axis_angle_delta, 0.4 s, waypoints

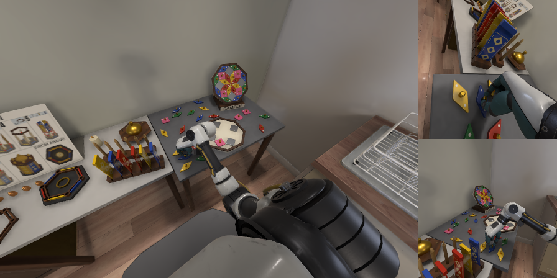R 489 -180 806, 2 2 -100, 66 75 3, 0, tips 15 35 124, 16 58 125, 7 43 71, -10 40 63, -21 39 57. Base. Camera 78 -47 1433, 53 -37 -76, -55 -84 2

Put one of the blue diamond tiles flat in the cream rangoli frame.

position: 0.1 0.0 2.1; gripper: 0.0; thumb: 0.1 0.8 -0.2; index: 0.1 -0.8 -0.2; middle: 0.0 0.0 -0.5; ring: 0.0 0.0 -0.5; little: 0.0 0.1 -0.4
